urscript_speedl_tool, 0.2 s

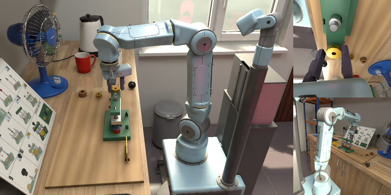R -126 510 841, 0 100 0, -91 0 -41, 37. Base. Camera 664, 1 54 84, 100 -1 0

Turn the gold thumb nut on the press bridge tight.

speedl(in_tool([0.031, -0.007, 0.002, -0.02, 0.01, -1.88]), a=5)
rq_move(124)
set_base([0.000, 0.000, 0.00])
